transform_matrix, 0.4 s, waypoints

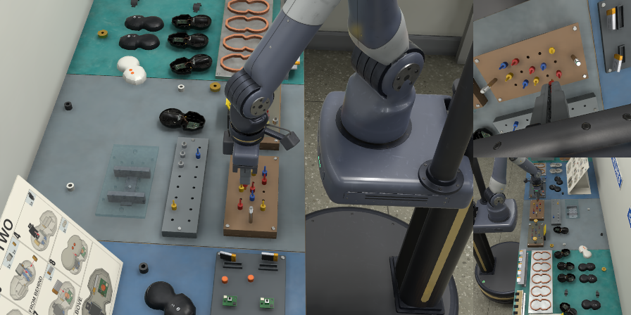R 333 173 914, 2 0 -100, 2 100 0, 2. Base. Camera 313 1020 1902, 3 -67 -74, -100 -5 0
matrix: -1.000 0.021 0.016 0.333 0.021 1.000 0.002 0.173 -0.016 0.002 -1.000 0.914; gripper: 0.002
base: 0.000 0.000 0.000

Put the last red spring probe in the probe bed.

matrix: -1.000 0.017 0.005 0.295 0.017 1.000 0.001 0.161 -0.005 0.001 -1.000 0.884; gripper: 0.000
